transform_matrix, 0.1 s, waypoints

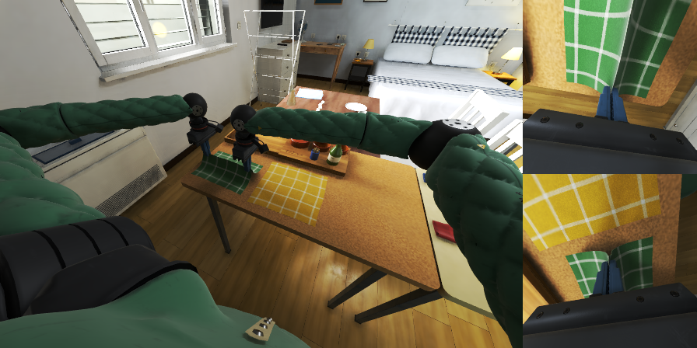R 565 347 59, 0 0 -100, -100 -1 0, 2. L 563 557 60, 1 0 -100, -100 -1 -1, 2. Base. Camera 134 48 527, 63 35 -69, 48 -88 0
right matrix: 0.014 -1.000 0.001 0.565 -1.000 -0.014 0.002 0.347 -0.002 -0.001 -1.000 0.059; gripper: 0.002
left matrix: 0.013 -1.000 0.006 0.563 -1.000 -0.013 0.002 0.557 -0.002 -0.006 -1.000 0.060; gripper: 0.002
base: 0.000 0.000 0.000

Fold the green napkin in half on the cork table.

right matrix: 0.007 -1.000 -0.003 0.543 -1.000 -0.007 0.000 0.350 0.000 0.003 -1.000 0.098
left matrix: 0.009 -1.000 0.000 0.540 -1.000 -0.009 0.002 0.561 -0.002 -0.001 -1.000 0.098
